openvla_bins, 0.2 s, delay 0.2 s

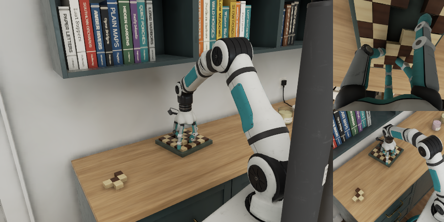R 97 135 1209, 5 94 33, 99 -1 -12, 34, tips 0 -23 146, 95 -31 143, 15 21 147, -14 20 147, -91 -30 144. Base. Camera 564, -4 -95 -32

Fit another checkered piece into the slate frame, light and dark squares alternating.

128 129 128 128 128 128 29 128 127 128 129 127 127 127 128 128 128 128 128 128 128 128 128 128 128
